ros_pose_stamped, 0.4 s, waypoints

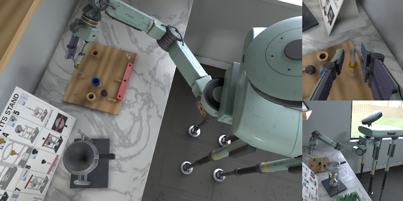R 815 -29 181, 27 72 -65, 94 -35 0, 30. Base. Camera 428 382 1045, 4 -34 -94, -97 -26 5
pose: {position: {x: 0.8152, y: -0.0289, z: 0.1812}, orientation: {x: -0.746, y: -0.517, z: -0.345, w: 0.241}}
gripper: {position: 0.0296}
base: {forward: 0.0000, left: 0.0000, turn_left: 0.000}

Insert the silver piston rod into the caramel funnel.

pose: {position: {x: 0.8176, y: -0.0232, z: 0.1757}, orientation: {x: -0.744, y: -0.517, z: -0.348, w: 0.242}}
base: {forward: -0.0002, left: -0.0001, turn_left: 0.000}
